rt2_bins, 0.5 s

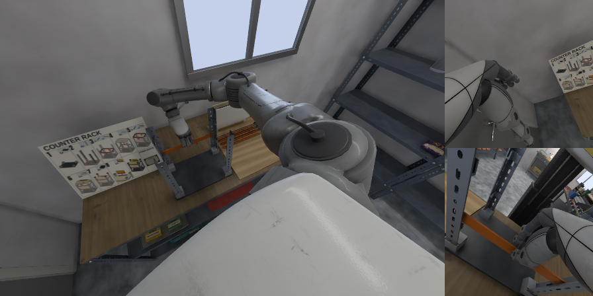R 579 -241 1002, -6 -2 -100, -98 20 5, 0, tips 17 43 134, 25 57 135, 7 58 135, -11 56 131. L 537 442 1433, 0 0 -100, -100 0 0, 104, tips 9 10 133, 25 -112 135, 7 -113 135, -11 -113 131. Base. Head -42 53. Camera 111 -48 1592, 44 -40 -80, -67 -74 0

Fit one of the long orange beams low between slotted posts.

0 130 128 115 128 127 127 254 128 128 129 128 128 128 128 128 128 128 128 128 128 128 128 128 128 128 0 128 128 128 128 128 128 128 128 128 128 128 128 128 128 128 128 128
